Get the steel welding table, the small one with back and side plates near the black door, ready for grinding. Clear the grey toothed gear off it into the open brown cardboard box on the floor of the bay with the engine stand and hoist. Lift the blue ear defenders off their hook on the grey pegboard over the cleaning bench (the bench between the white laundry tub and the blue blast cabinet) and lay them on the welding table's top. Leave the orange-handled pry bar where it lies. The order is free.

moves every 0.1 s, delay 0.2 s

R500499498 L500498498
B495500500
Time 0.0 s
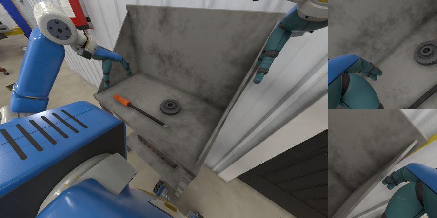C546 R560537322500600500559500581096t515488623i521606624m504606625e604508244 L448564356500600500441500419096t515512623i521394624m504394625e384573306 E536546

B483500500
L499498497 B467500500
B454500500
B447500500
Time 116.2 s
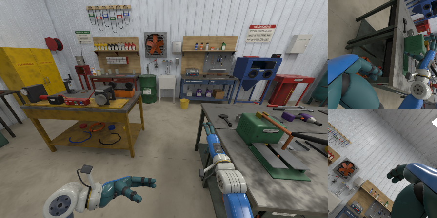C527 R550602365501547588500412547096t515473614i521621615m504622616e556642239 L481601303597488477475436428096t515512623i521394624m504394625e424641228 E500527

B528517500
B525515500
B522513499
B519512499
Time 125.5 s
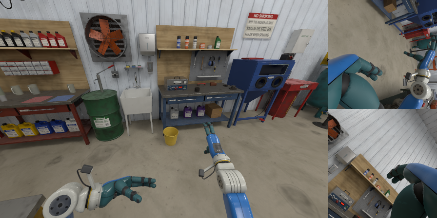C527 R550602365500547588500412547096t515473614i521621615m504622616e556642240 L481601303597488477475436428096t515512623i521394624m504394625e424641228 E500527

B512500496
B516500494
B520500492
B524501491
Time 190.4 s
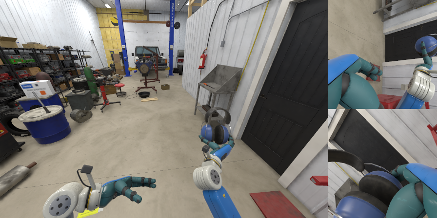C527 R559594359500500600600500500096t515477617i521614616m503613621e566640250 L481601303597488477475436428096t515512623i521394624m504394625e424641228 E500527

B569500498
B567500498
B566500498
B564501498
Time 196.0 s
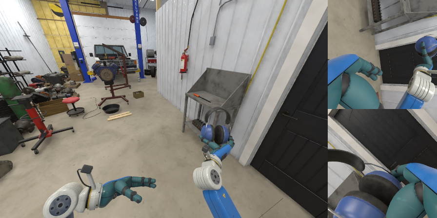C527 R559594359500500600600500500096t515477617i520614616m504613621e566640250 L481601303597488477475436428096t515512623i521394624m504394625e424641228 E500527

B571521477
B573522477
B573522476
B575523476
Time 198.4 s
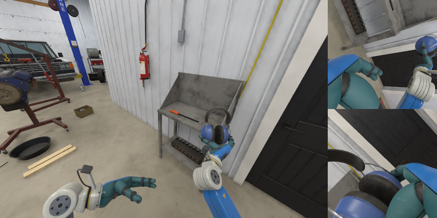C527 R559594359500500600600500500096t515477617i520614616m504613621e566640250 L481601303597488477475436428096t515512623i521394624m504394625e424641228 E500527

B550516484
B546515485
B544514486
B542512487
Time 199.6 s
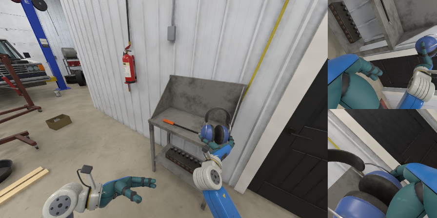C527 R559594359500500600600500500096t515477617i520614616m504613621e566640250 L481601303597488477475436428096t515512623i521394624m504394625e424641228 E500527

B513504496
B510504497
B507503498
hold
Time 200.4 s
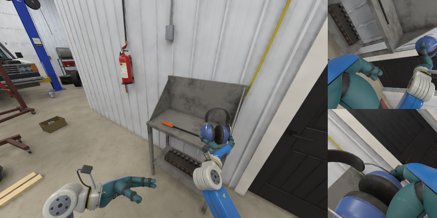C527 R559594359500500600600500500096t515477617i521614616m503613621e566640250 L481601303597488477475436428096t515512623i521394624m504394625e425641228 E500527

hold
hold
hold
hold
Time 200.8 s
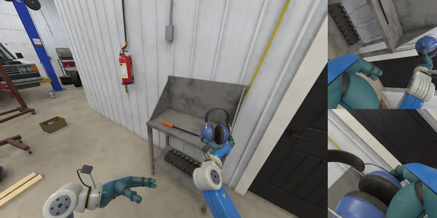C527 R559594359500500600600500500096t515477617i521614616m503613621e566640250 L481601303597488477475436428096t515512623i521394624m504394625e424641228 E500527

E498503
E492517
E484536
E479547
E482539
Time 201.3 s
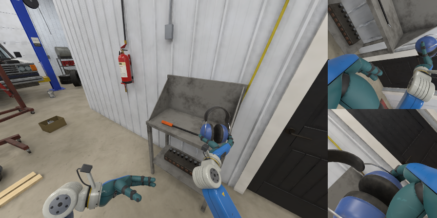C528 R558594360499500600600500501096t515477617i521614616m503613621e566640251 L481600303597488478475436427096t515512623i521394624m504394625e424640228 E500528

hold
hold
hold
hold
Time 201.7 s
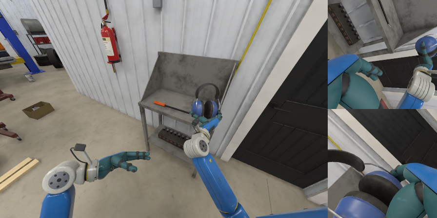C537 R548591365492500600600500508096t515477617i521614616m503613621e564636257 L475597302598488485481436426096t515512623i521394624m504394625e425637223 E495537

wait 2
Ri499487504m501481503
B502502499
B507505496
B513510493
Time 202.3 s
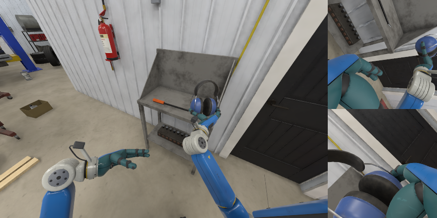C538 R547590365491500600600500509096t515477617i521614616m504613621e564636257 L475597302598488486481436426096t515512623i521394624m504394625e425637223 E495538

B519514490
B524518486
B530522483
B535526481
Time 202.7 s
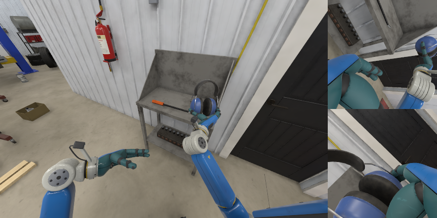C538 R546590365491500600600500509096t515477617i521614616m504613621e563636257 L474597303598488486482436426096t515512623i521394624m504394625e424637222 E495538

B540529478
B544532476
B548535474
B551537472
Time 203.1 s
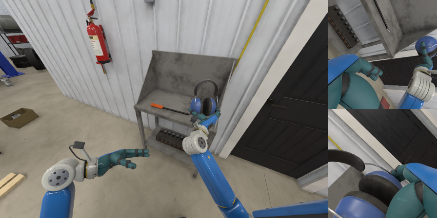C538 R547590365491500600600500509096t515477617i521614616m504613621e565636257 L474597303598488486481436426096t515512623i521394624m504394625e426637221 E495538

B554539470
B557540469
B558541468
B559542468
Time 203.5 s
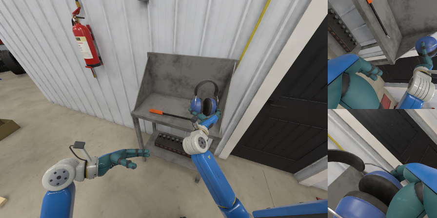C538 R547590365491500600600500509096t515477617i521614616m504613621e565636256 L475597302598488486481436426096t515512623i521394624m504394625e427637220 E495538

B559543468
B559542468
B558542468
B557541468
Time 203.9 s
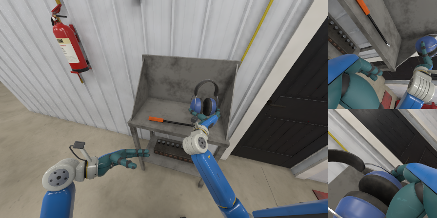C538 R547590365491500600600500509096t515477617i521614616m504613621e566636255 L475597302598488486481436426096t515512623i521394624m504394625e427637219 E495538

B554539470
B552537472
B548535474
B545533475
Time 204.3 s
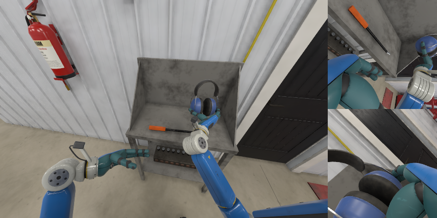C538 R547590365491500600600500509096t515477617i521614616m504613621e566636255 L475597302598488486481436426096t515512623i521394624m504394625e428637219 E495538

B541530477
B536526480
B531523483
B525519486
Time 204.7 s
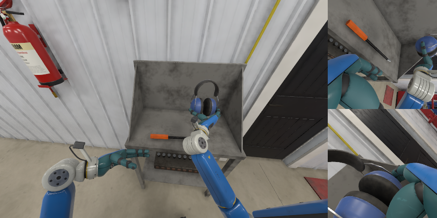C538 R547590365491500600600500509096t515477617i521614616m504613621e566636256 L475597302598488486481436426096t515512623i521394624m504394625e427637220 E495538

B520515489
B514510492
B508505496
hold
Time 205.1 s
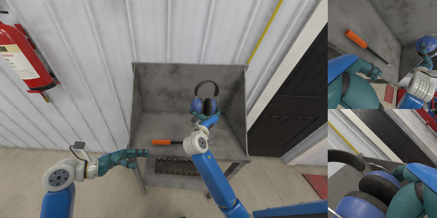C538 R547590365491500600600500509096t515477617i521614616m504613621e565636256 L475597302598488486481436426096t515512623i521394624m504394625e426637221 E495538

hold
hold
hold
hold
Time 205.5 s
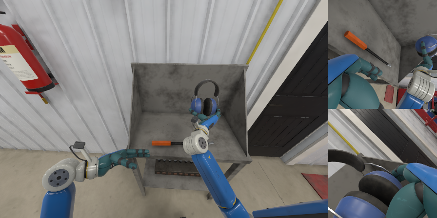C538 R547590365491500600600500509096t515477617i521614616m504613621e564636257 L475597302598488486481436426096t515512623i521394624m504394625e425637223 E495538

R499500502498498497500
R499501504495495495500
R499502507492493492500
R499503509491491490500
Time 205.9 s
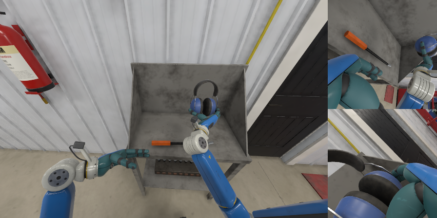C538 R547591366489502599599498511096t515477617i521614616m504613621e565636257 L475597302598488486481436426096t515512623i521394624m504394625e425637223 E495538

R499504511490490489500
R498504511489489489500
R497504511489489489500e525488513
R498505511489489488500e526487515
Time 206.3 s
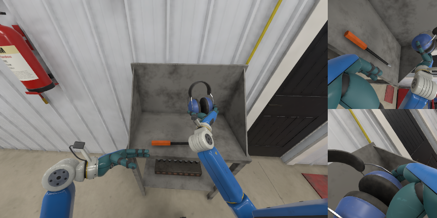C538 R546594370478518596596486525096t515477617i521614616m504613621e571634260 L475597302598488486481436426096t515512623i521394624m504394625e425637223 E495538

R498504511489490488500e524486516
R498504511489490489500
R497504512489489489500
R496505512489489488500
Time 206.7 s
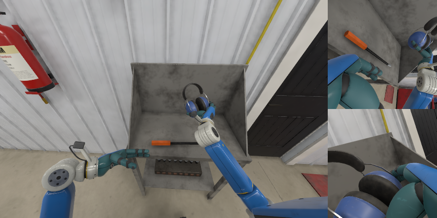C538 R544597375468538587587476542096t515477617i521614616m504613621e581629266 L475597302598488486481436426096t515512623i521394624m504394625e424637223 E495538

R496504512489489488500
R496504512489490489500
R497504512489490489500
R496504512489489489500
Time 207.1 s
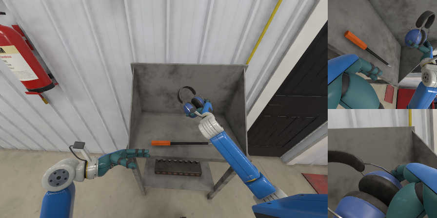C538 R542601381464557574575471559096t515477617i521614616m504613621e589622273 L475597302598488486481436426096t515512623i521394624m504394625e424637223 E495538

R496504512489489488500
R496504512489490488500e510476522
R496504512489490489500e508476522
R495504512489489489500
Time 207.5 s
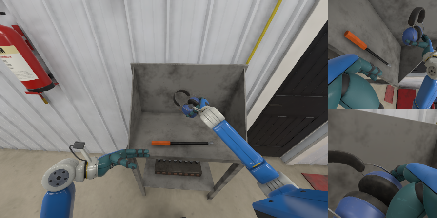C538 R541605386465574558560470575096t515477617i521614616m504613621e594614281 L475597302598488486481436426096t515512623i521394624m504394625e424637222 E495538

R495505512489489488500
R495504512489490488500
R495504512489490489500
R494504513489489489500
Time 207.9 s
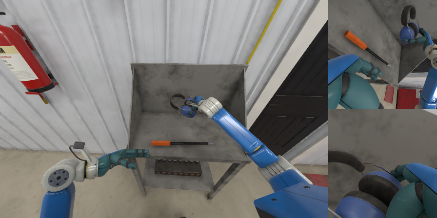C538 R539608391471587539543475587096t515477617i521614616m504613621e596604291 L475597302598488486481436426096t515512623i521394624m504394625e424637222 E495538

R495505513490489489500
R495505512490490489500
R494506512489490489500
R494507512489490489500
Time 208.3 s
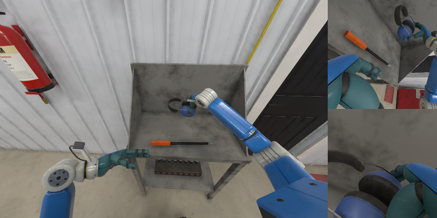C538 R538612396481596521525484596096t515477617i521614616m504613621e593596300 L475597302598488486481436426096t515512623i521394624m504394625e424637222 E495538

R494515511490490489500
R495526509492491491500
R497536506495494494500
R499541502
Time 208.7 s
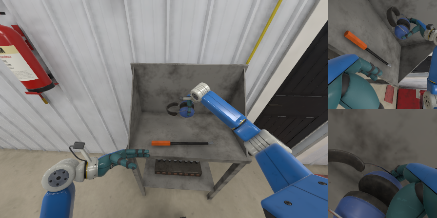C538 R536618401495600503509497600096t515477617i521614616m504613621e586590308 L475597302598488486481436426096t515512623i521394624m504394625e425637222 E495538

R500543499
R499541498500500500500
R500532498e496510496
R499523498
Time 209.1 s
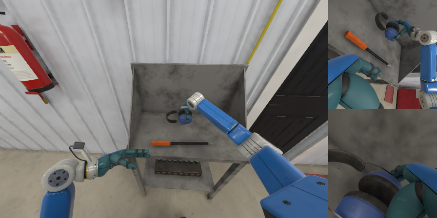C538 R536636402499600500506500600096t515477617i521614616m504613621e582594308 L475597302598488486481436426096t515512623i521394624m504394625e425637222 E495538

R500515499
R500511498
R500505498
hold
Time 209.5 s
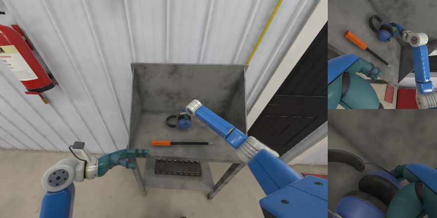C538 R536646402499600500506500600096t515477617i521614616m504613621e580598306 L475597302598488486481436426096t515512623i521394624m504394625e425637222 E495538

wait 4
R500497499
hold
hold
Rt499514505i500494502m500490502
Rt501500500i500500501m500500501
Rt501498499i500502499m500502499
Rt502496498i500504497m500504497
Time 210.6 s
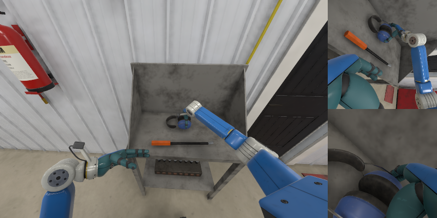C538 R536647402499600500506500600096t515477617i521615616m504614621e580598306 L475597302598488486481436426096t515512623i521394624m504394625e425637222 E495538

Rt501491493i500507494m500511490
Rt500487486i500511492m500511489
Rt498491490i500510493m500512490
Rt498496495i500506496m500507495
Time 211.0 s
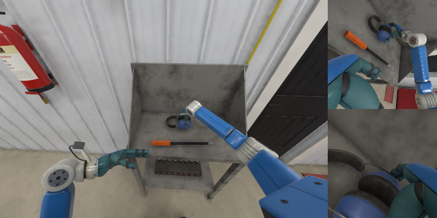C538 R536647402499600500506500600096t517470613i521621612m504621615e580598306 L475597302598488486481436426096t515512623i521394624m504394625e425637222 E495538

hold
Ri500501500
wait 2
R500488498
R500476498
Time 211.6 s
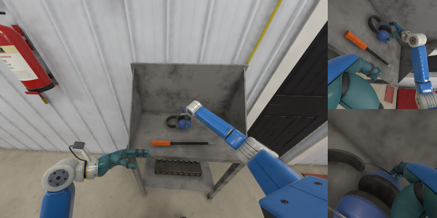C538 R536647402499600500506500600096t515464606i521630607m504630608e580598306 L475597302598488486481436426096t515512623i521394624m504394625e425637222 E495538

R500464499
R500458499
R500454497
R500455493
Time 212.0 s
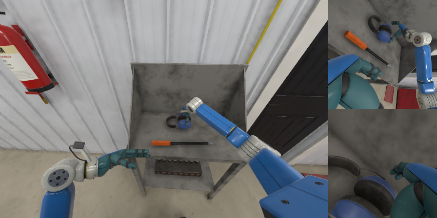C538 R536639402499600500506500600096t515464606i521630607m504630608e582596307 L475597302598488486481436426096t515512623i521394624m504394625e425637222 E495538

R501456486e512484502
R502458477
R503461467
R503466460
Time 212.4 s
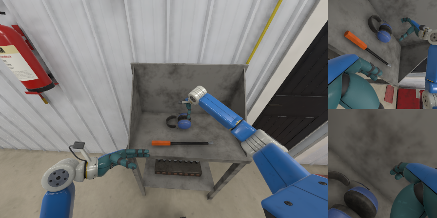C538 R536621399499600500506500600096t515464606i521630607m504631608e585590309 L475597302598488486481436426096t515512623i521394624m504394625e425637222 E495538

R504470457
R504472459
R503478468
R501485477
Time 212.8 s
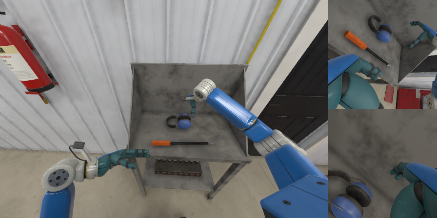C538 R537607384499600501506499600096t515464606i521630607m504631608e594587305 L475597302598488486481436426096t515512623i521394624m504394625e424637223 E495538

R500492488
hold
hold
hold
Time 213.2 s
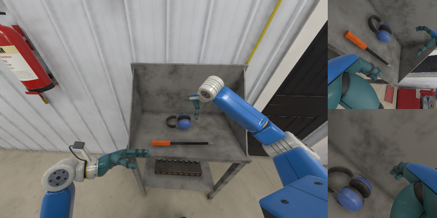C538 R538600375499600500506500600096t515464606i521630607m504631608e598585302 L475597302598488486481436426096t515512623i521394624m504394625e424637223 E495538

hold
hold
hold
hold
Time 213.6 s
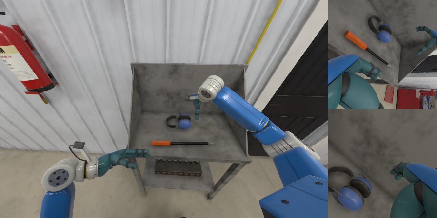C538 R538600375499600500506500600096t515464606i521630607m504631608e598585302 L475597302598488486481436426096t515512623i521394624m504394625e424637223 E495538

hold
hold
hold
hold
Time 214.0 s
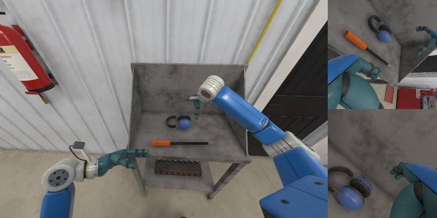C538 R538600375499600500506500600096t515464606i521630607m504631608e598585302 L475597302598488486481436426096t515512623i521394624m504394625e424637223 E495538

hold
